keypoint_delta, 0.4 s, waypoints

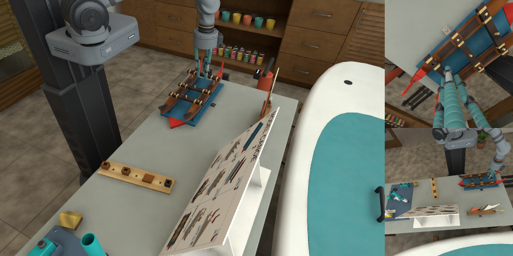R 62 590 997, -1 100 0, -42 -1 -91, 27. Base. Camera 685, 2 68 73, 100 -2 0

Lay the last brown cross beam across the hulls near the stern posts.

R498508500488500475512500525
